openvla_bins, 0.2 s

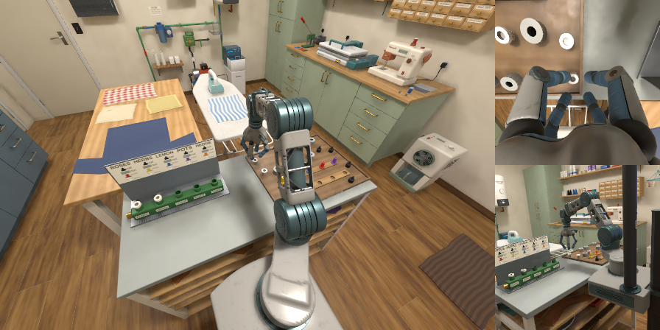R 34 -59 899, 0 70 71, -93 -26 25, 41, tips 0 -30 158, 30 0 157, 0 30 158, -30 0 157. Base. Head -23 46. Camera 704, 0 -70 -72

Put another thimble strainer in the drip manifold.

132 122 134 128 128 128 65 128 128 128 128 128 128 128 128 128 128 128 128 128 128 128 128 128
